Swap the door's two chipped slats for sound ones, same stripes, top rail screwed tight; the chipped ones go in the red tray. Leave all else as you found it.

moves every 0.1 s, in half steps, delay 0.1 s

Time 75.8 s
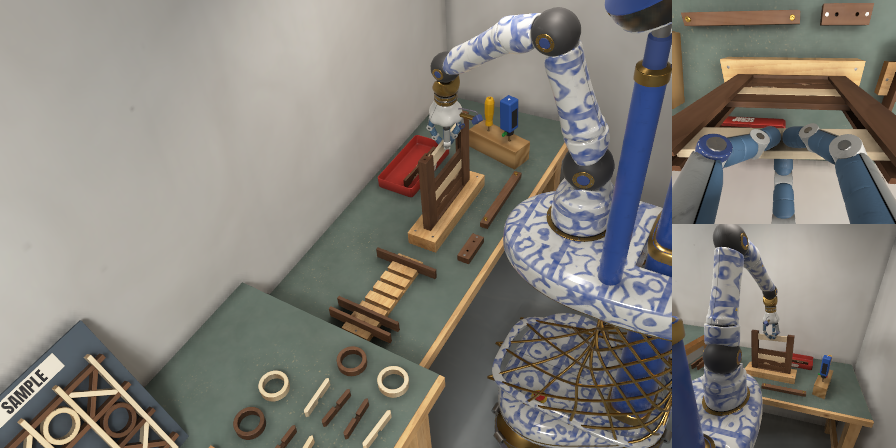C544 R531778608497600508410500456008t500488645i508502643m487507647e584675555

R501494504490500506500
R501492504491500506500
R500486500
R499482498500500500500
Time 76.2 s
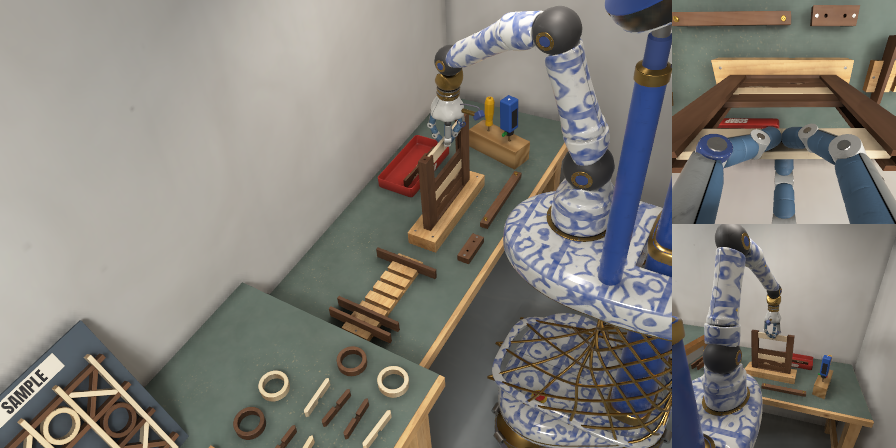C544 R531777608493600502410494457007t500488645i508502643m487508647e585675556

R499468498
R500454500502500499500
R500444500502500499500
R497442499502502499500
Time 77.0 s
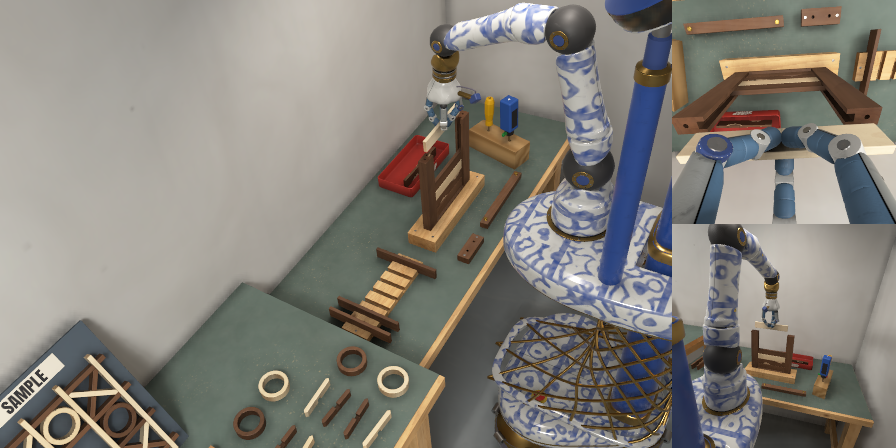C544 R528761604495600504406496467007t500488645i508501643m487508647e590674551

R467496455493538499500i494501498
R465498456493540499500m512492494
R465496456494540500500
R467496455494538500500
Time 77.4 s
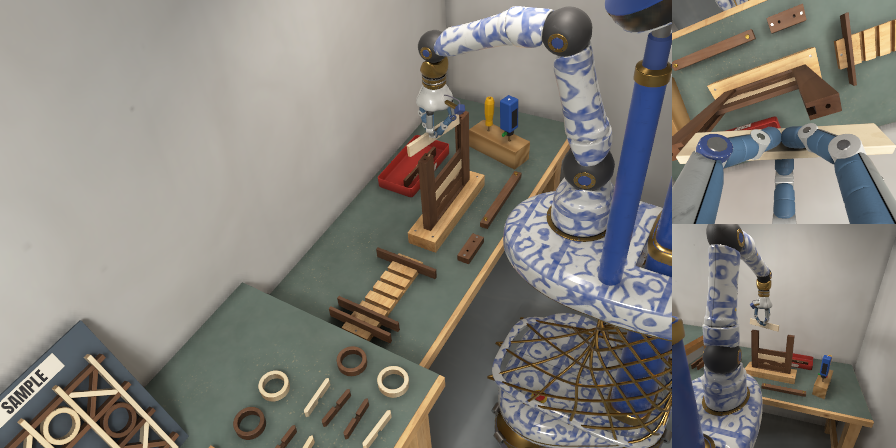C544 R520760594496600500400496499007t500488645i508501643m487508647e587674550

R469496454494538500500
R467496455494538500500m511492493
R467496455494538500500
R467498455494540500500
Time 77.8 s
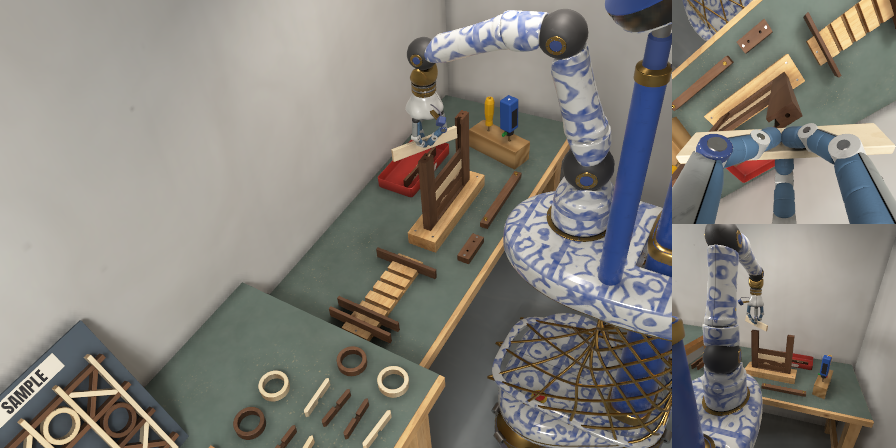C544 R514760585496600497403497523007t500488645i508501643m487508647e585674549

R467496455494540500500
R467496455493538499500
R467496455493538499500
R466496453494540500500
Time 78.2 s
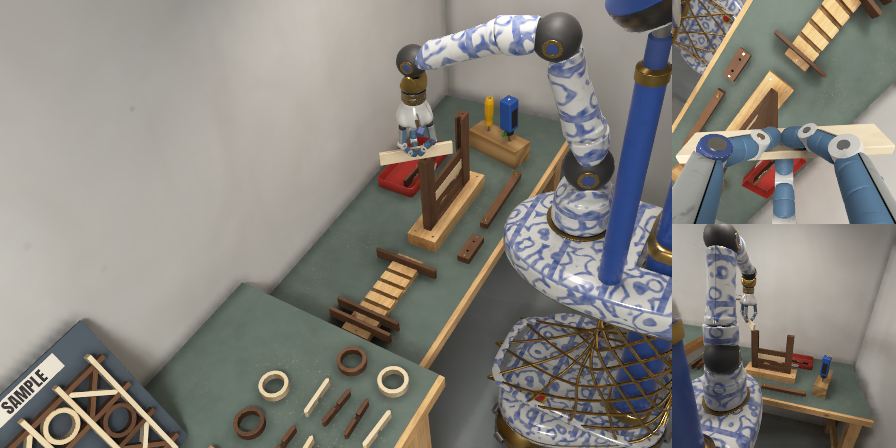C544 R507759576496600494413500549007t500488645i508501643m487508647e581675548

R467498455494540500500
R467500455494538500500
R467510455494538500500e479506485
R468524453496538500500
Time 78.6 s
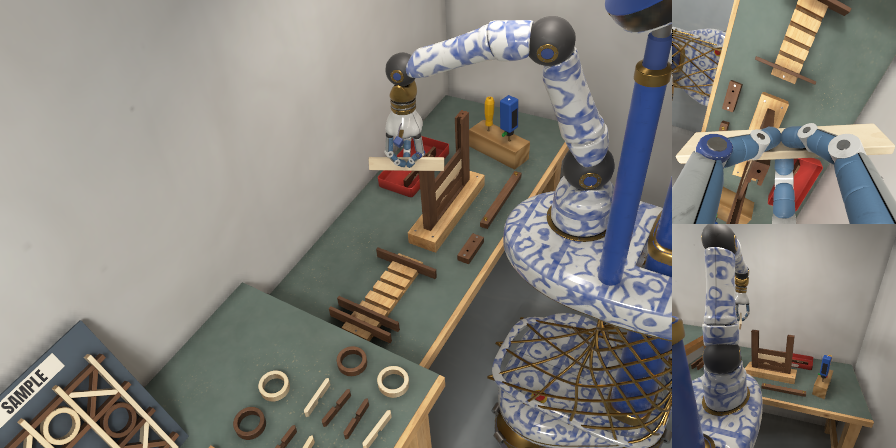C544 R499760565494599491433503574007t500488645i508501643m487508647e578676546

R469548456496534500500
R472572464496526500500i493502497
R481590473496518501500
R485600478498512501500
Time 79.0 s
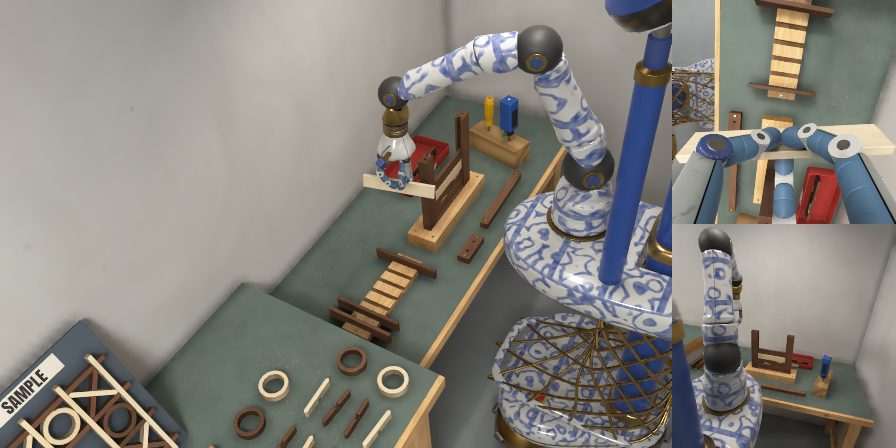C544 R494773558494599490446505584007t500488645i508501643m487508647e570679544

R488608481498508501500
R488608481498506501500
R490608480499506503500
R488608481499506503500
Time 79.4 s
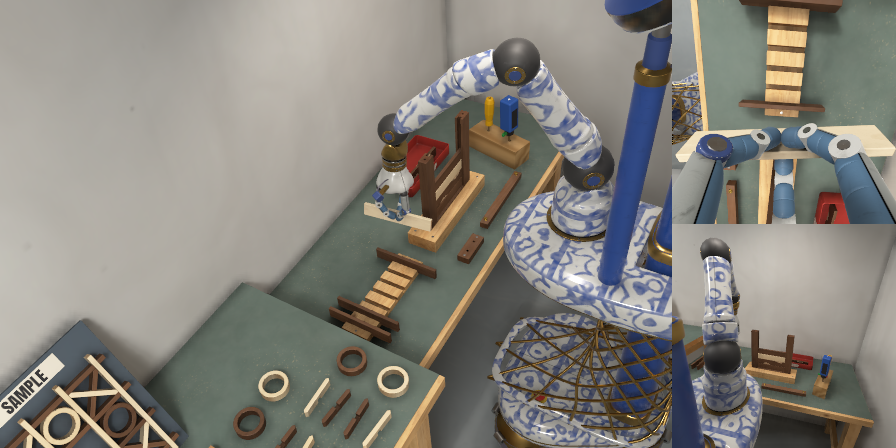C544 R491796554493599489451506587007t500488645i508501643m487508647e559685544

R488610481498508501500
R489610483500508500500
R492604486
R494594490499502503500
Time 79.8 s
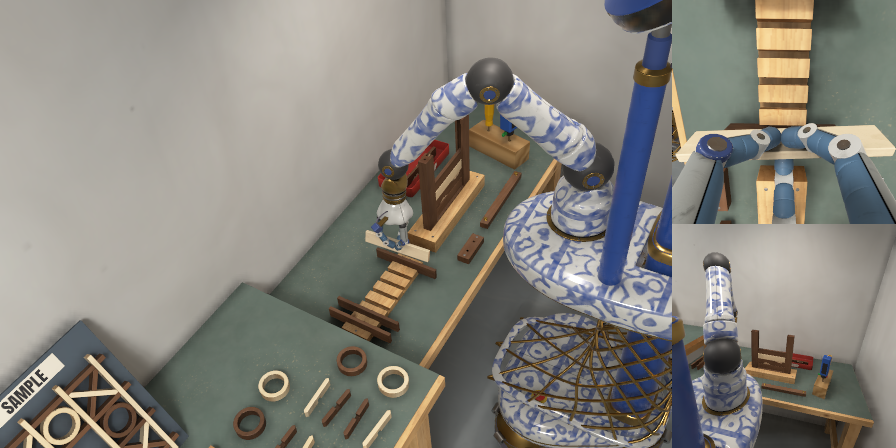C544 R489819550493599489456507589007t500488645i508501643m487508647e546696545

R497572497499502503500
R500548500
R502526499
hold
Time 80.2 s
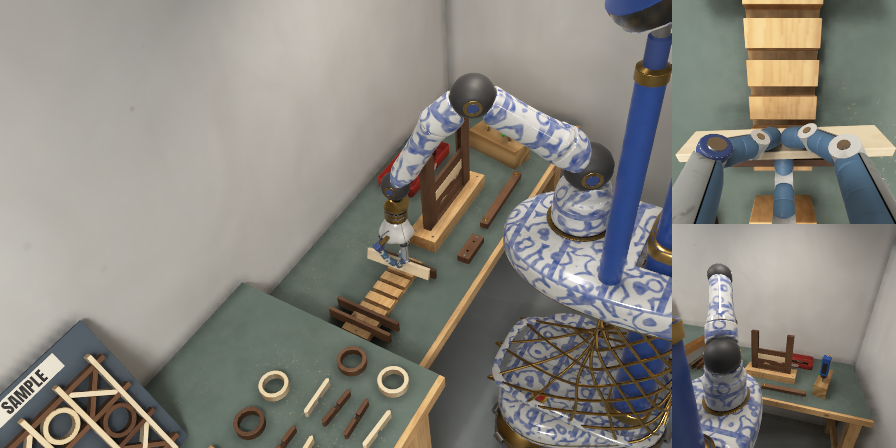C544 R489831550492599489457507590007t500488645i508501643m487508647e540702547

hold
hold
hold
R497506499503502497500
R497514497505506496500
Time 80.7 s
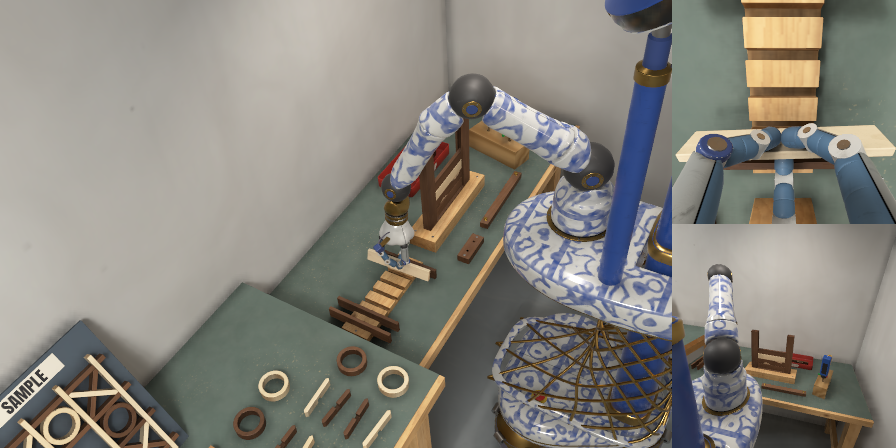C544 R489831550493599489457507590007t500488645i508501643m487508647e539703546

R498516494504508494500i493503498m511492493
R499514496505506496500
R499514496
R500512500
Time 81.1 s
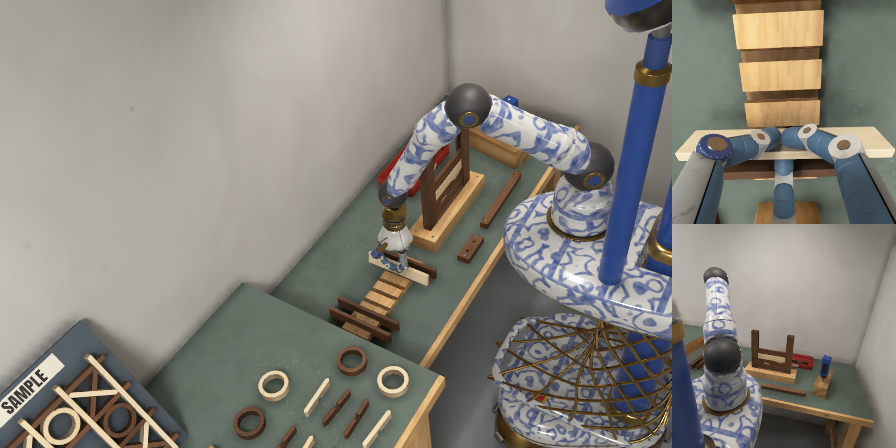C544 R488835549495600493461505592007t500488645i508502643m487508647e537706542

R503508503
R505504507499500498500
R504500505503500497500
R501500502509500494500
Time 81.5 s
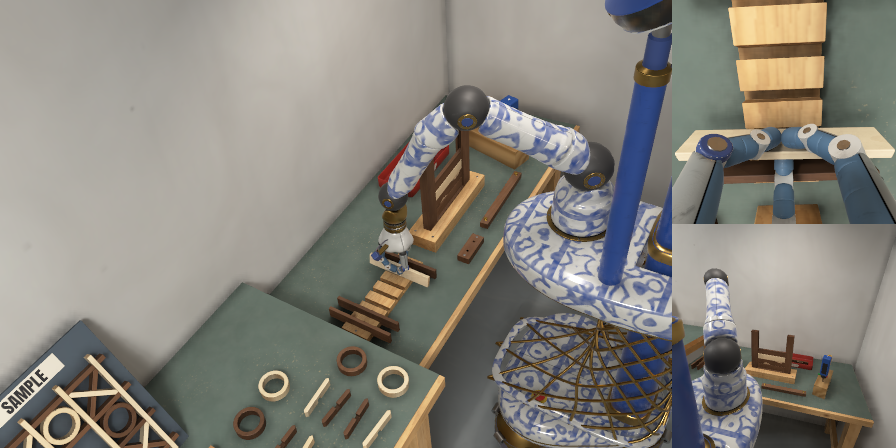C544 R489836550496600493461505592007t500488645i508501643m487508647e536707542

R499506496515500490500t500502499i495504499m510492495
R495510493520500485500t500501500i496505500m508493496
R495512493521500487500t500502499i495505499m509493495
R495510493517500489500t500501499i496505499
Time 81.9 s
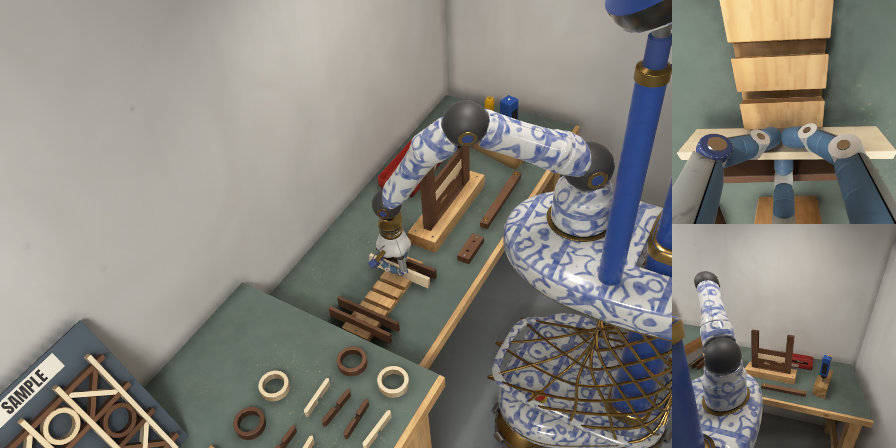C544 R488838549505600505461497592008t500488645i508502643m486508647e534711531

R499506496510500494500
R497502499
Rm509494495
hold
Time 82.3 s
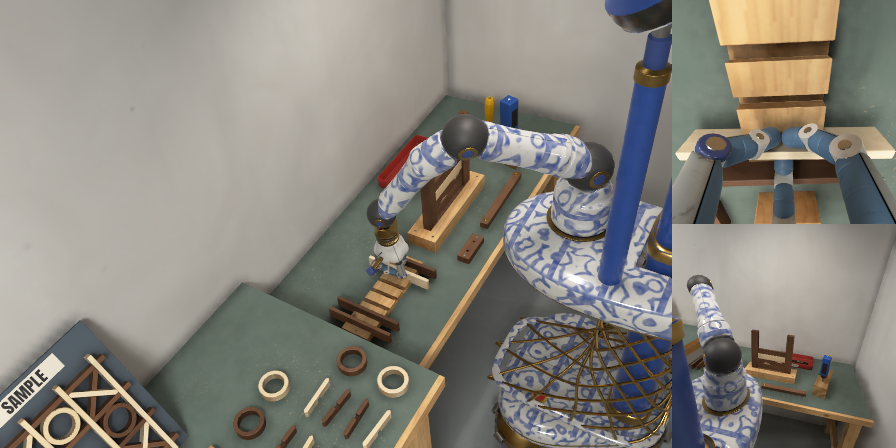C544 R488838548507599510461494592008t500488644i508502643m487508647e533714527

Ri497502500m506495497
Rt500501500i499501500m502498499
Rt500499500i501500500m499500500
Rt500498500i501501500
Rt500497500i502502500m499501500
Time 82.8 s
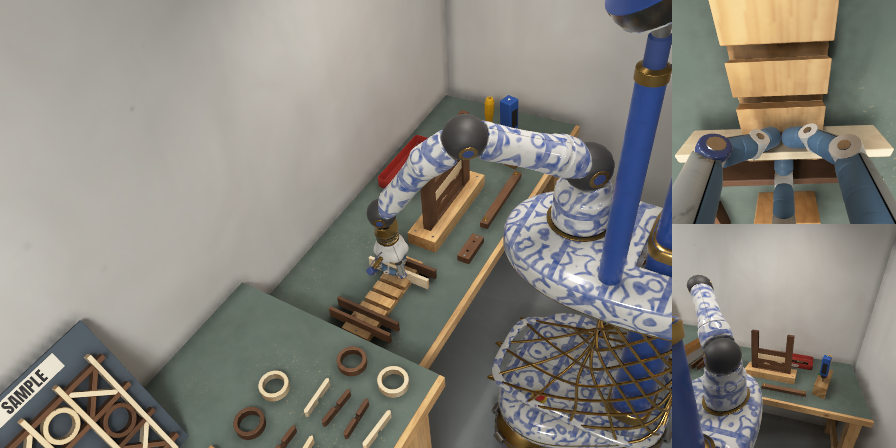C544 R488838548507599510461494592010t500488645i509502643m485508648e533714527

Rt500497500i503502500m498501499
Rt500497500i503502500
Rt500499500
R502496499t500498501i503503502m498501500
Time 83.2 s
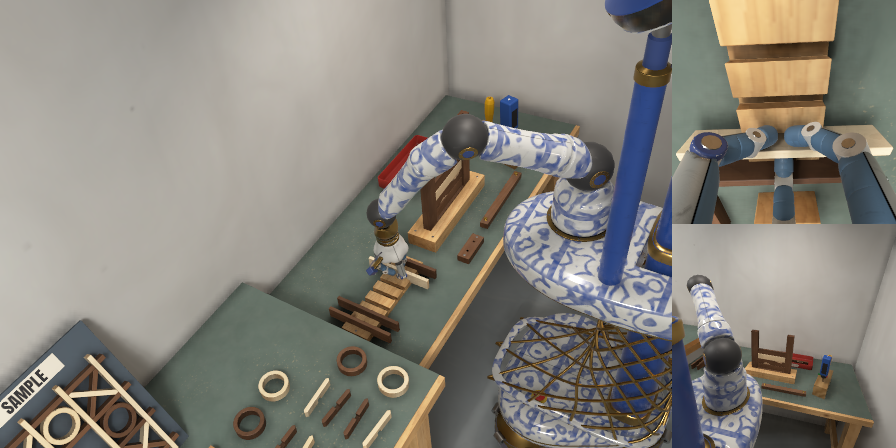C544 R488838548507599510461494592015t500484645i512504643m484509647e533714527

R502480499t500498501i504504502m499501500
R500458500t500495502i506506503m497502500
R501434502t500495501i506505502
R501414504
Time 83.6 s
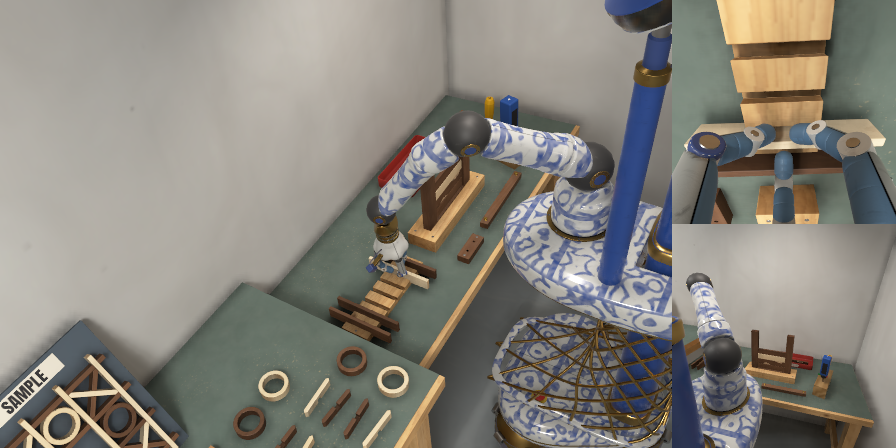C544 R488832548507599510461494592023t500481646i516508646m482510647e536708527

R506402509500498500500t500497500i503502501
R510396515500494500500
R515394520501492497500i501501500
R515392522501492497500
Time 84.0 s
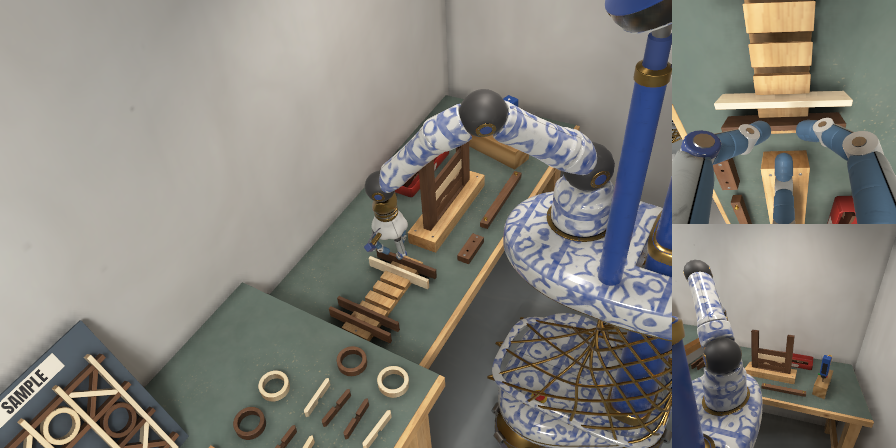C544 R490809551506599510457494590030t500477646i520511647m480511647e547696529

R515394520499492498500
R513392523499492498500
R513392523499492498500
R515394522501492497500
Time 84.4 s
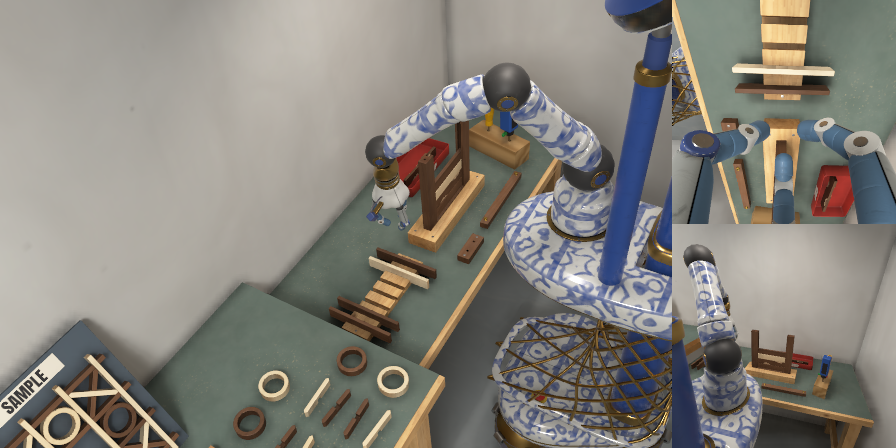C544 R493786556506599509452495588030t500477646i520511646m480511647e559686533

R516396524502490499500
R519404527500486500500
R525424535499478498500
R530444542499468498500
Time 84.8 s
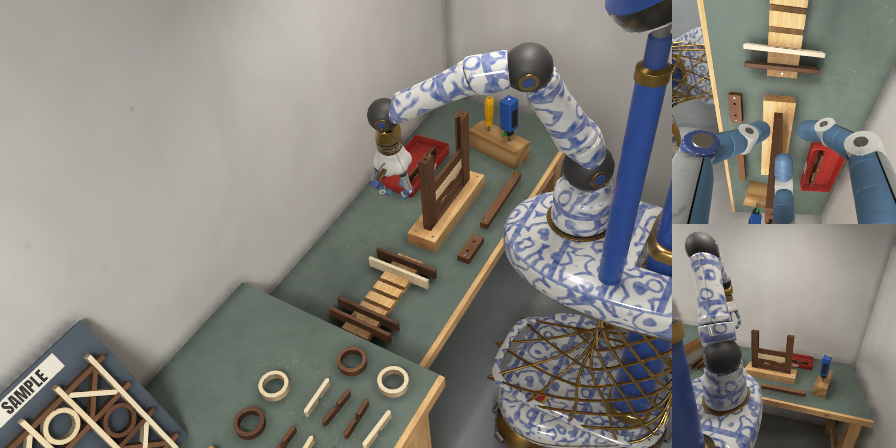C544 R497767561505599510443494582030t500477646i520511646m480511647e569680537

R531466546499464498500
R533480545499462498500
R533492545499462498500
R532498543499462498500
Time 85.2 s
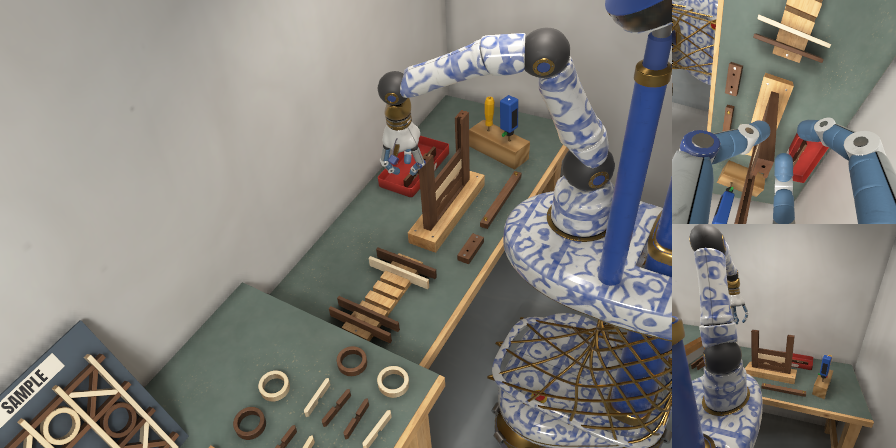C544 R503762570503599510425495566030t500477646i520511646m480511647e577676541

R532500543499462498500
R531500544499462498500
R532500543499462498500
R532498543500462500500
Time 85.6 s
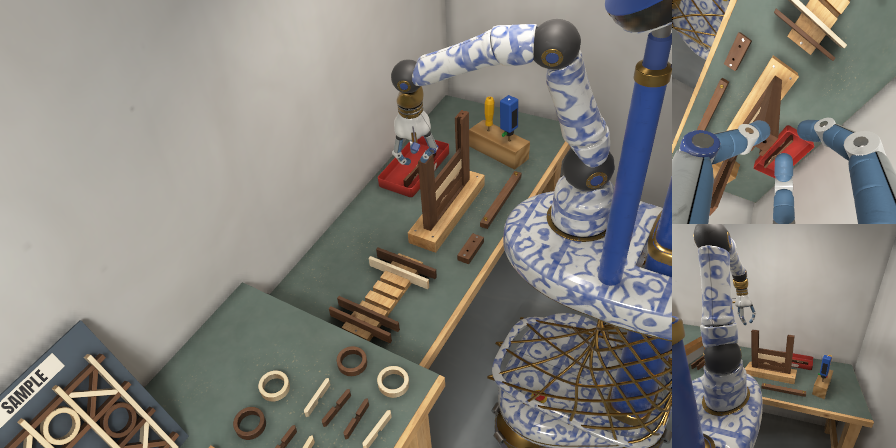C544 R510762579500600510410496543030t500477646i520511646m480511647e582675544

R532500543500462500500
R532500543499462498500
R531500546499462498500
R531498546499462498500
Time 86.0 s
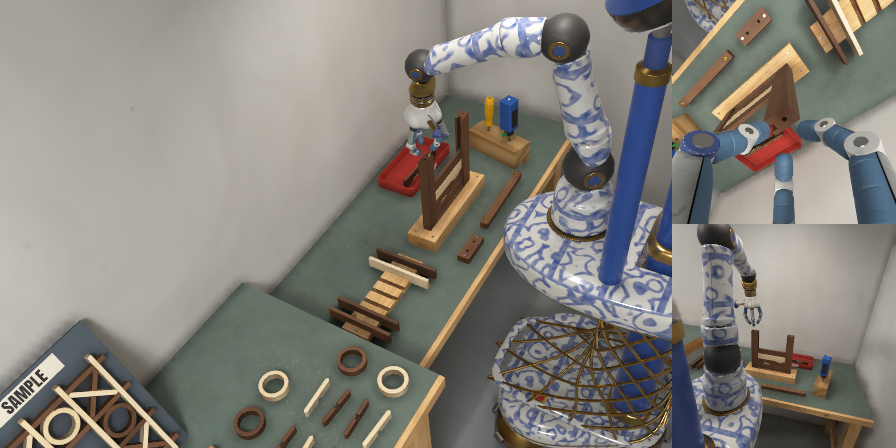C544 R516762588498600509401496516030t500477646i520511646m480511647e586674546

R532498543497462499500
R532500543497462499500
R532500543500462500500
R532502543500462500500
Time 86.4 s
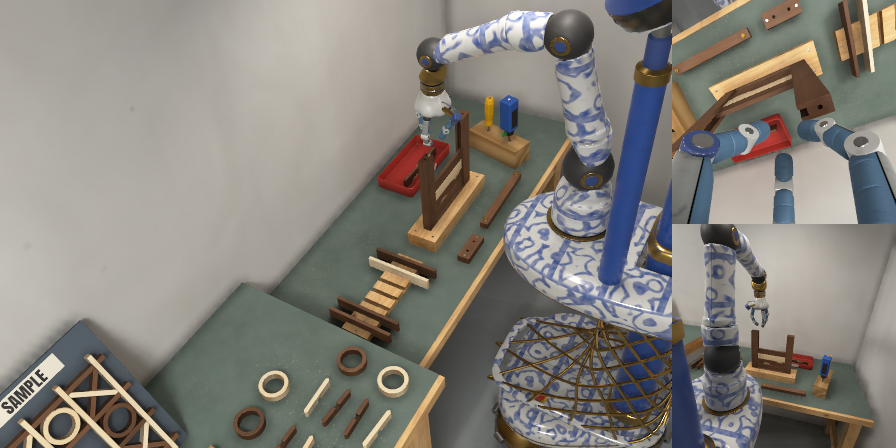C544 R523762597496600506401497489030t500477646i520511646m480511647e588674548

R532510543499462498500
R530522542499464498500
R524542533500470500500
R518562523500480500500
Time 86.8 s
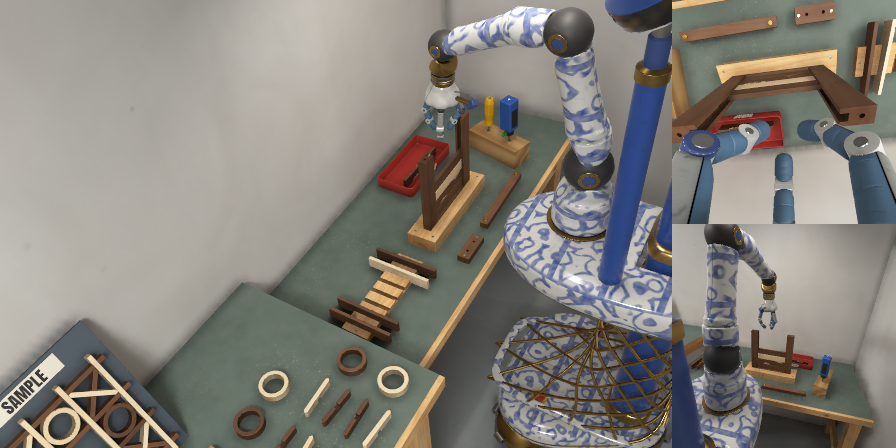C544 R529765606494600504407496463030t500477646i520511646m480511647e587674550

R509580511500490500500e459512510
R501592504
R500596500
R502588499502500499500
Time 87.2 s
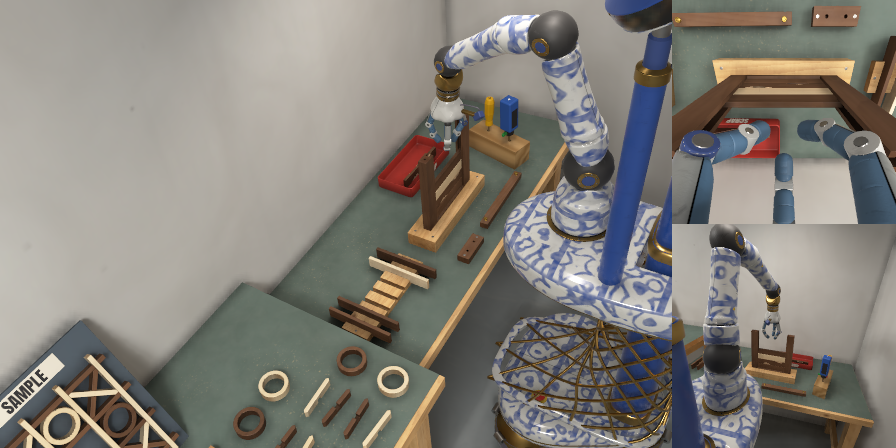C544 R531782608494600503410496457030t500477646i520511646m480511647e577677554

R502570499
R500548500
R500524500
hold
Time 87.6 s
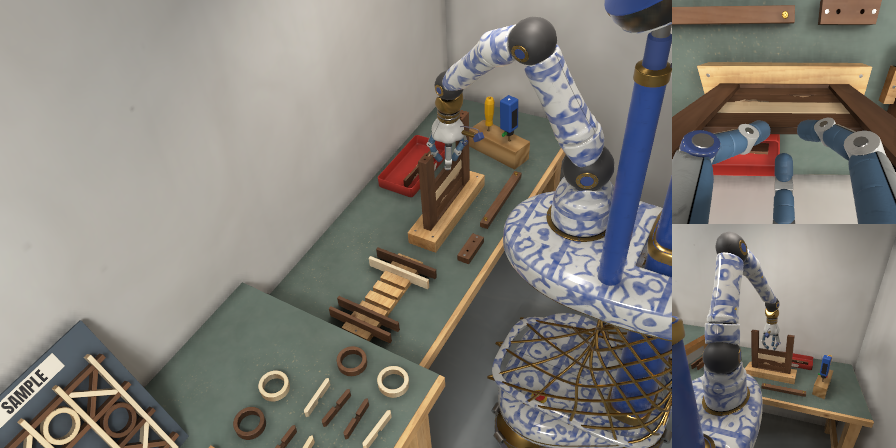C544 R531796608495600504410497457030t500477646i520511646m480511647e571680557

hold
hold
hold
R501516502i499500500m501499500
R501532502t500502500i498499500m502499500
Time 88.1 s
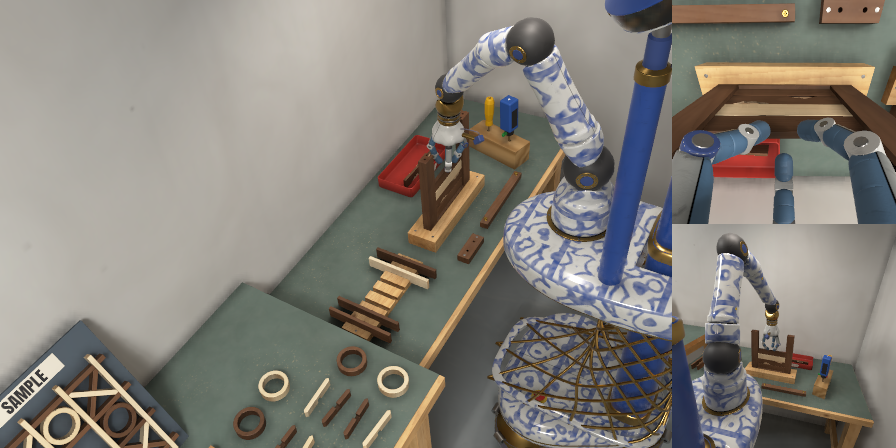C544 R531796608494600504410497457030t500477646i520511646m480511647e571681557

R500536500t500502499i496498498m504498498
R500530500t500501500i499500500m501500500
R500518500t500502500i497499499m503498499
Rt500504499i494497498m506496498
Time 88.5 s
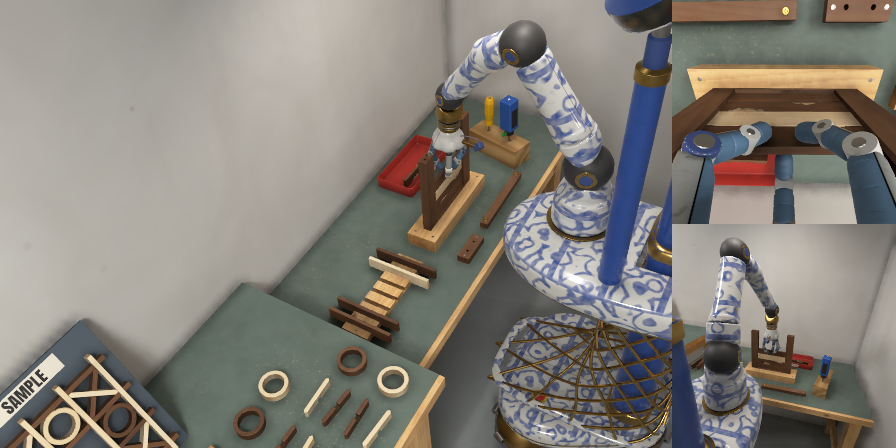C544 R531803608494600504410497457025t500479646i518510646m482510646e567683559

Rt500500501i501500501m499500501
Rt500501500i499499500m502499500
Rt500504499i496497499m505497498
Rt500508497i490495496m510494495
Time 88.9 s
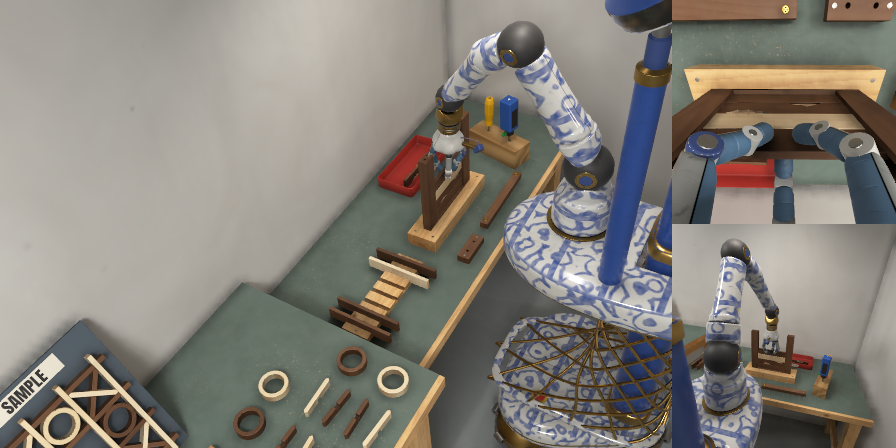C544 R531804608494600504410497457021t500480646i516509646m484509646e567683559

Rt500501501i500500501m500500501
Rt500502502i499500502m497502502
Ri499501502
Rt500504500i497499501
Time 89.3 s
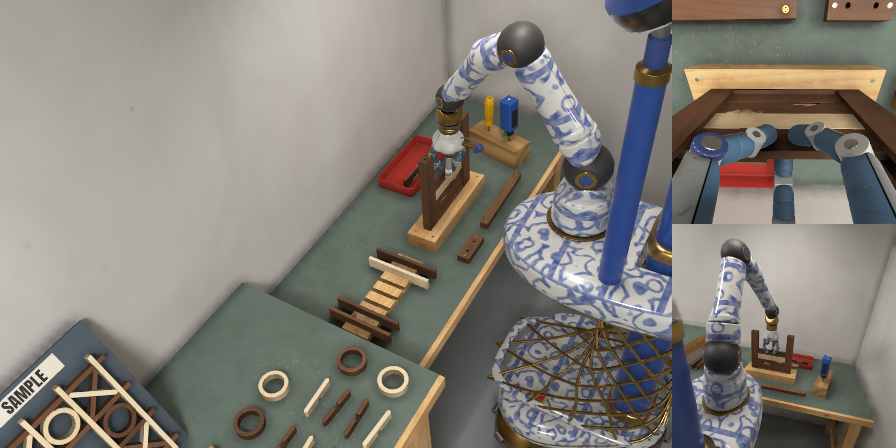C544 R531804608494600504410497457016t500484647i513507646m485508647e567683559

Rt500503498i496498498m506497498
Rt500506497i492496496m511494496
Rt500504498i495497497m509495497
Rt500505498i494498497m509495496
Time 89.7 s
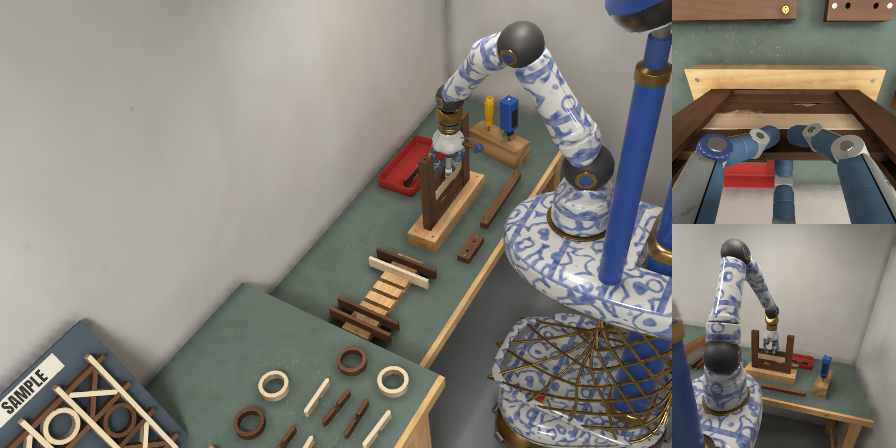C544 R531804608494600504410497457010t500487646i510505645m486508647e567683559

hold
Ri495499498
hold
hold
R500484500
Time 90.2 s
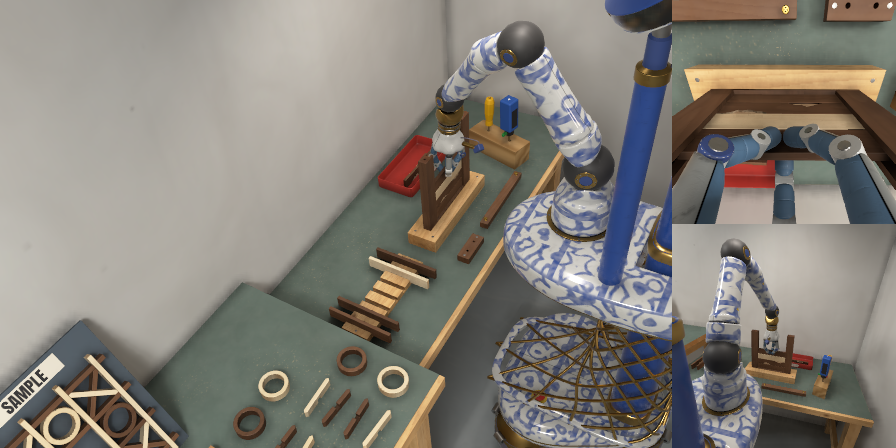C544 R531804608494600504410497457009t500488645i509503645m486508647e567683559

R500468500
R502456499
R502454499
R500450500t500505498i495499498m510494495
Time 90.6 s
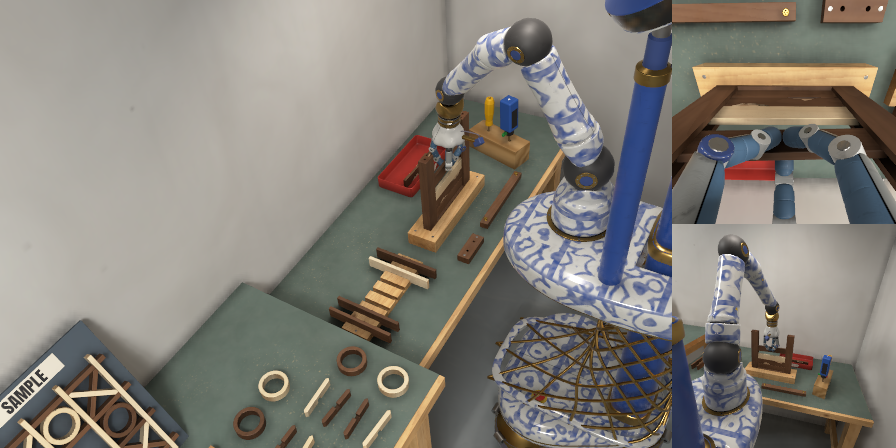C544 R531796608494600504410497457008t500489645i508503644m486508647e572680557

R500450500i494499497m511493494
R500450500t500506497i493498496m512493493
R500450500
R500456500i494499497m513492493
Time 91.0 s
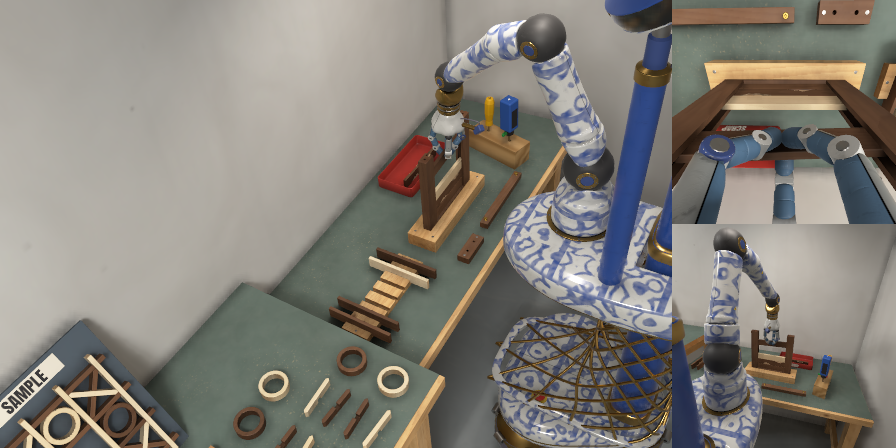C544 R531785608494600504410497457007t500490645i507502644m486508647e578677554

R500466500
R500482500
hold
hold
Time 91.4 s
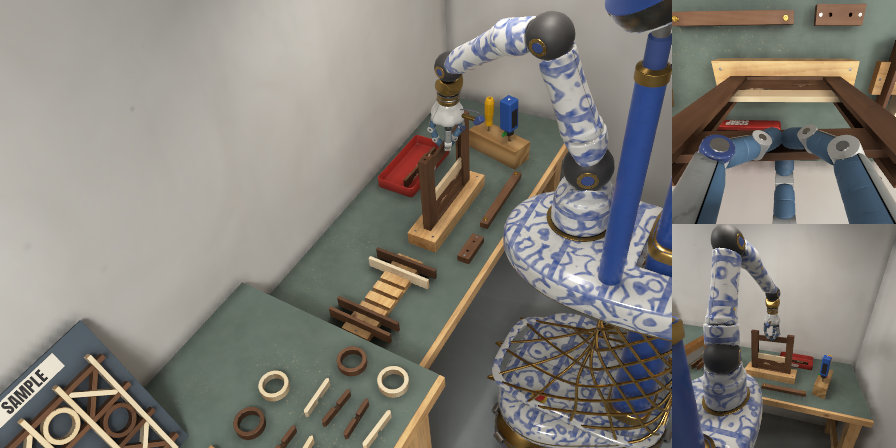C544 R531781608494600504410497457006t500490645i507502643m486508647e580676553

hold
R500496500504500499500
R498492501505500496500
R498490501
R500492500
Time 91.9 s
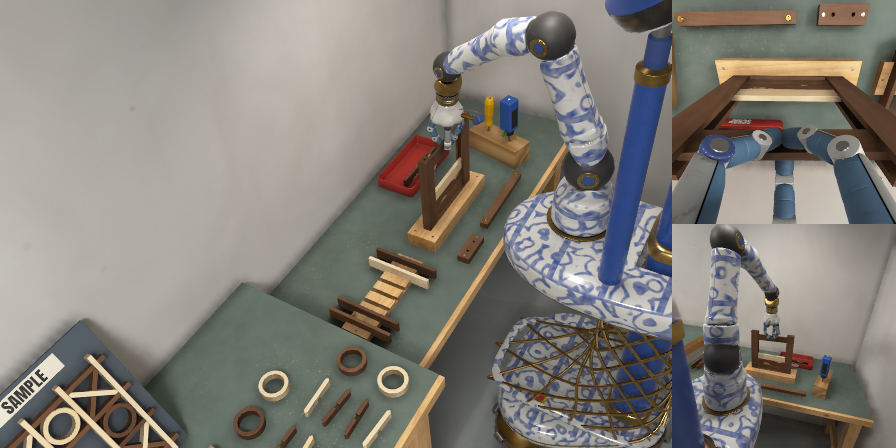C544 R531780608496600506410499457006t500490645i507502643m486508647e580676552

R503494501497500503500
R503494503491500506500
R501494504491500506500
R501492502495498504500
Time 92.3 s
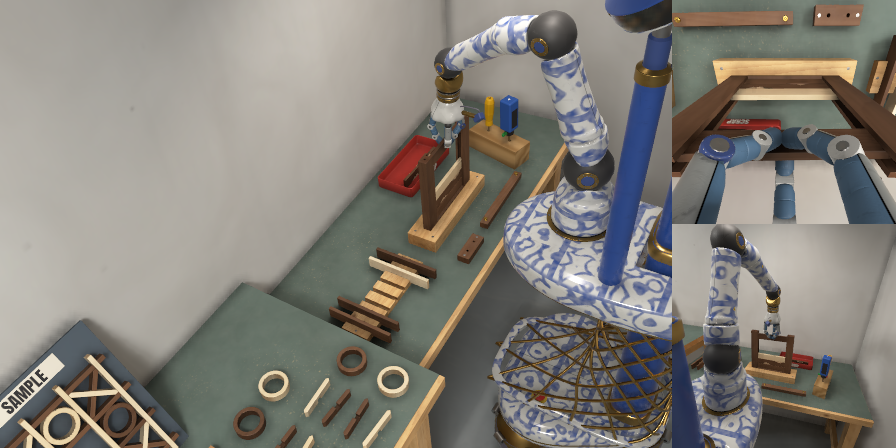C544 R531778608493600502410495457006t500490645i507502643m487509647e581676553

R500486500
R499480498502500499500
R499470498
R500458500503500497500
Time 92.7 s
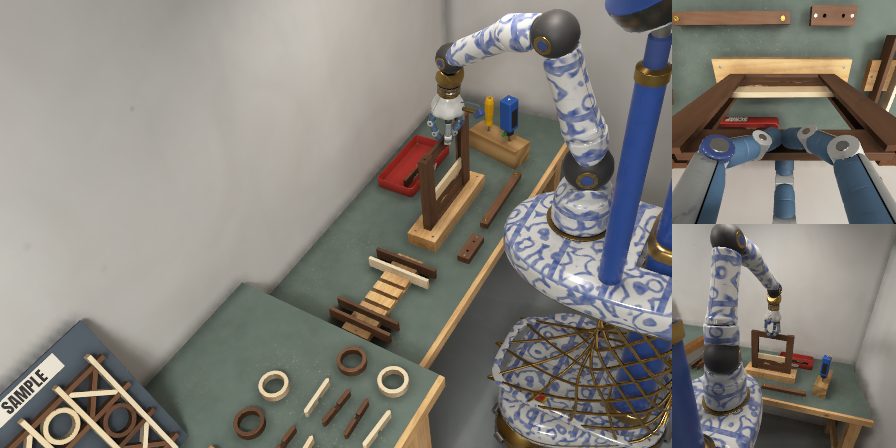C544 R531774608493600503410495456006t500490645i507502643m486508647e583675552

R500444500
R497442497502502499500
R491454489500506500500
R483470479497512499500
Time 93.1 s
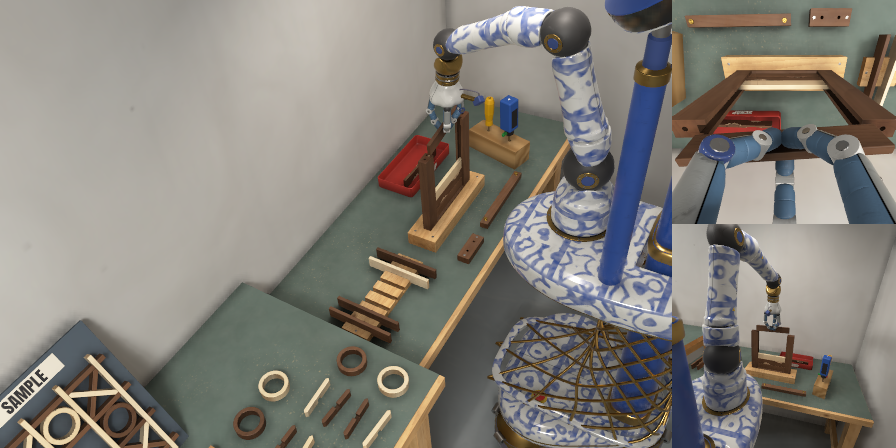C544 R530763607494600504409496458006t500490645i508501643m487509647e588674550

R472484464497522499500
R463492452496528500500
R459494441496534500500
R453494437493538499500
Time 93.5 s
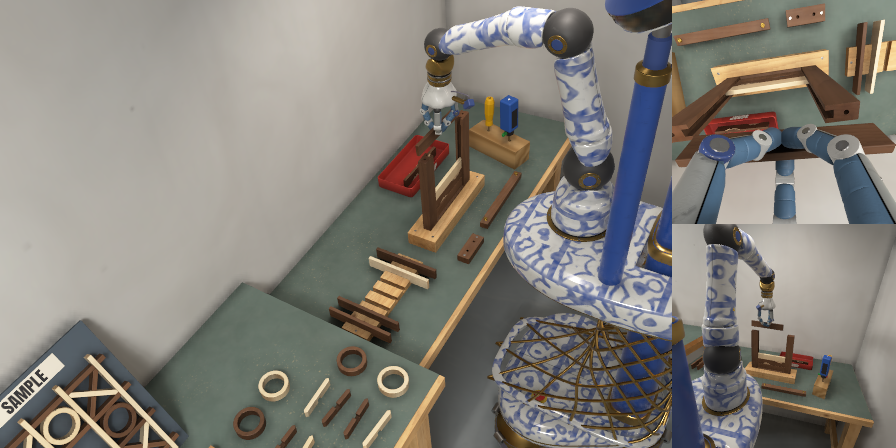C544 R523761598495600503403496476006t500490645i508501643m487509647e587674548

R452494435493538499500
R450496436494538500500
R452496435494538500500
R452494435494538500500
